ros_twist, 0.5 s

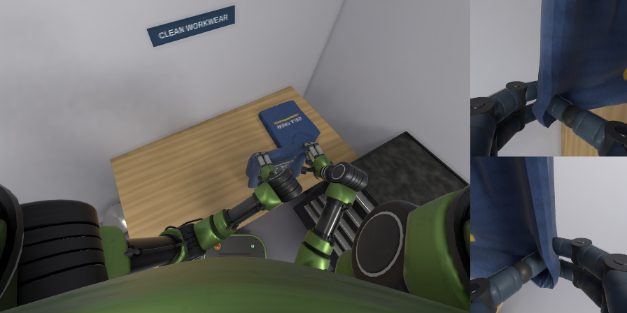R 485 -293 366, 92 24 -32, 31 8 95, 0, tips 0 -8 141, 12 9 144, -12 9 145. L 435 -98 365, 87 22 -43, -42 -11 -90, 0, tips 0 5 140, 12 -9 145, -12 -10 146. Base. Head 0 62. Camera 96 -2 1025, 47 0 -88, 0 -100 0

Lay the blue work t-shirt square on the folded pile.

right_twist: {linear: {x: 0.001, y: -0.008, z: 0.001}, angular: {x: 0.00, y: 0.00, z: 0.03}}
right_gripper: {position: 0.000}
right_thumb: {thumb_x: 0.000, thumb_y: 0.000, thumb_z: 0.000}
right_index: {index_x: 0.000, index_y: 0.000, index_z: 0.000}
right_middle: {middle_x: 0.000, middle_y: 0.000, middle_z: 0.000}
left_twist: {linear: {x: -0.004, y: -0.009, z: 0.000}, angular: {x: 0.01, y: 0.00, z: 0.02}}
left_gripper: {position: 0.000}
left_thumb: {thumb_x: 0.000, thumb_y: 0.000, thumb_z: 0.000}
left_index: {index_x: 0.000, index_y: 0.000, index_z: 0.000}
left_middle: {middle_x: 0.000, middle_y: 0.000, middle_z: 0.000}
cmd_vel: {linear: {x: 0.000, y: 0.000}, angular: {z: 0.000}}
head: {pan: 0.00, tilt: 0.00}
